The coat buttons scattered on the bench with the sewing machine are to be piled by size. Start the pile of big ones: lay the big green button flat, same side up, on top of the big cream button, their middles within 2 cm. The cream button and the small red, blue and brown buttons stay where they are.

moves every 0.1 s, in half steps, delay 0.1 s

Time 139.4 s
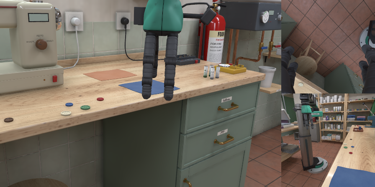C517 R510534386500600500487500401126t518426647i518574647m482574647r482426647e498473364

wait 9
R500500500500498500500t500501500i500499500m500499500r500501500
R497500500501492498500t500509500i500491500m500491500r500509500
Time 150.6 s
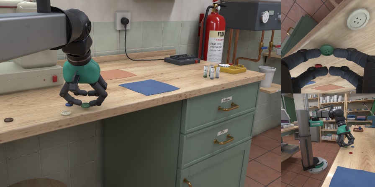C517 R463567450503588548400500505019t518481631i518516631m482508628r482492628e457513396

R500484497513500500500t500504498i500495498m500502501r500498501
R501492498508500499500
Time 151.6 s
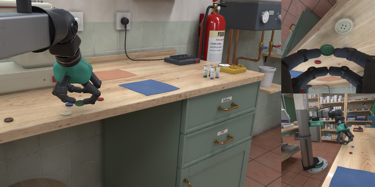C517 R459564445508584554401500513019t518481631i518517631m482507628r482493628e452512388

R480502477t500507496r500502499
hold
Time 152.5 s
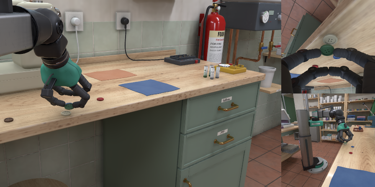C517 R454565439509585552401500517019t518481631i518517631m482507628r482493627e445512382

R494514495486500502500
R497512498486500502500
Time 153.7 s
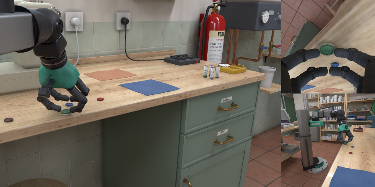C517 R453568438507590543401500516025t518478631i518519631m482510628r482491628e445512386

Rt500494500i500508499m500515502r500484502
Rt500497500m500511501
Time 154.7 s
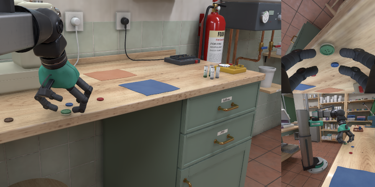C517 R453568438507590543401500516039t518472630i518528631m482527630r482473630e445512386

R498484499e500484500
R500468500e500468500
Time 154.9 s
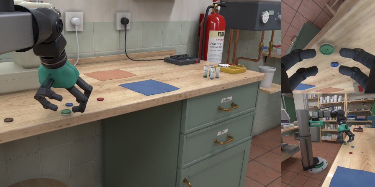C517 R453566437507590543401500516039t518472630i518528631m482527630r482473630e445511386

R502454501e501460498
R500446500e499456494
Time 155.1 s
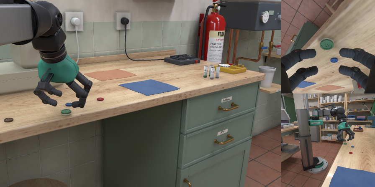C517 R453563437507590543401500516039t518472630i518528631m482527630r482473630e445509386

R500446500e499456494
R500446500e500458497
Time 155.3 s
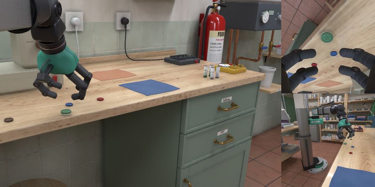C517 R453557437507589544401500516039t518472630i518528631m482527630r482473630e445504386

R500448500e501458498
R500452500e500458503
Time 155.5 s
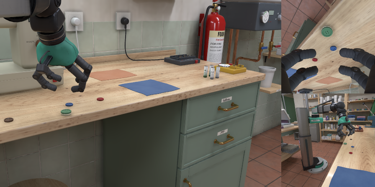C517 R453552437507589545401500516039t518472630i518528631m482527630r482473630e445499385

R500466500e501462508
R500484500e501480506
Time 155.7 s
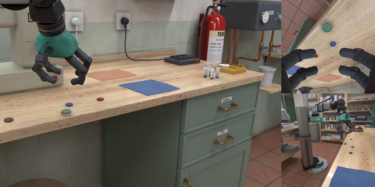C517 R453547437507590544401500516039t518472630i518528631m482527630r482473630e445492386

hold
hold
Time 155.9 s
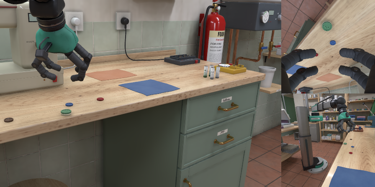C517 R453547437507590543401500516039t518472630i518528631m482527630r482473630e445491386

R500500500
hold
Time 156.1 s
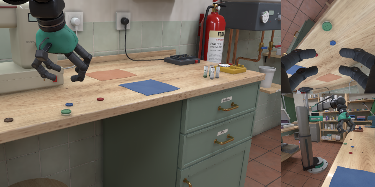C517 R453547437507590543401500516039t518472630i518528631m482527630r482473630e445491386

hold
hold
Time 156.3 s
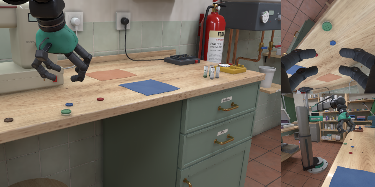C517 R453547437507590543401500516039t518472630i518528631m482527630r482473630e445491386

hold
hold
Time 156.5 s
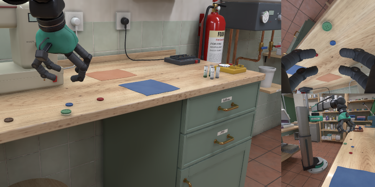C517 R453547437507590543401500516039t518472630i518528631m482527630r482473630e445491386

hold
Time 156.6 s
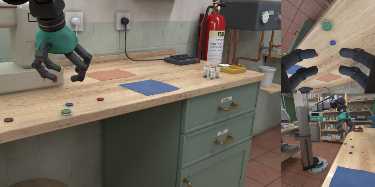C517 R453547437507590543401500516039t518472630i518528631m482527630r482473630e445491386

hold
hold
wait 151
done
